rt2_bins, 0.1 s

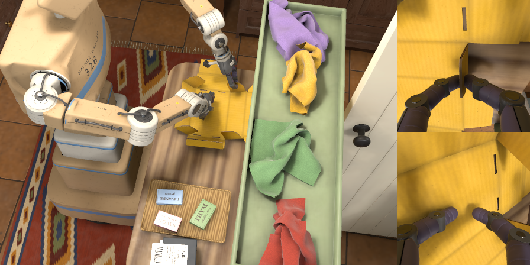R 491 26 23, 17 53 -83, 25 79 56, 17, tips 0 -16 144, 0 18 146. L 581 113 64, 39 -13 -91, -1 99 -14, 0, tips 0 7 146, 0 -7 146. Base. Camera 581 -974 1646, -6 48 -88, 99 15 1

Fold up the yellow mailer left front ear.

0 128 128 128 128 128 128 164 128 128 128 128 128 128 118 128 127 129 130 128 255 128 128 128 128 128 128 128 128 128
